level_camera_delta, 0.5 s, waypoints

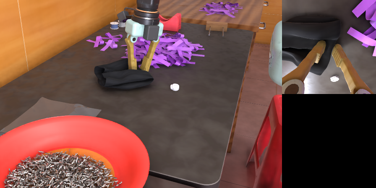R 3 341 800, -11 99 -5, 87 12 47, 17. Camera 1026, 1 47 88, 100 -2 0

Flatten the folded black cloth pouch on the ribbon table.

R477447493498508503500
